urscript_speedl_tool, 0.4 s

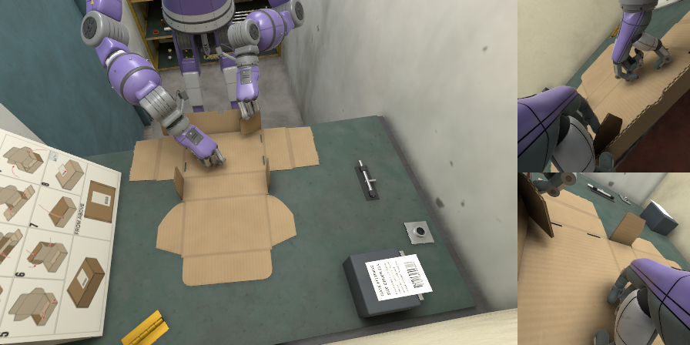R -170 696 478, -1 100 0, 86 1 -51, 24, tips 15 20 105, 17 73 106, 6 44 72, -10 41 64. L -45 636 606, 15 98 -14, 5 13 99, 16, tips 17 -26 107, 17 -69 108, 6 -44 75, -10 -41 66. Base. Camera 1557, -2 85 53, 100 3 0

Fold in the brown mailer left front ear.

speedl(in_tool([0.000, 0.000, 0.000, 0.00, 0.00, 0.00]), a=5) # right
rq_move(185) # right
set_thumb([0.000, 0.000, 0.000]) # right
set_index([0.000, 0.000, 0.000]) # right
set_middle([0.000, 0.000, 0.000]) # right
set_ring([0.000, 0.000, 0.000]) # right
speedl(in_tool([-0.001, -0.020, 0.007, -0.12, 0.01, 0.01]), a=5) # left
rq_move(223) # left
set_thumb([0.000, -0.001, -0.003]) # left
set_index([0.003, 0.012, -0.003]) # left
set_middle([0.002, 0.000, -0.006]) # left
set_ring([0.000, 0.001, -0.007]) # left
set_base([0.000, 0.000, 0.000])
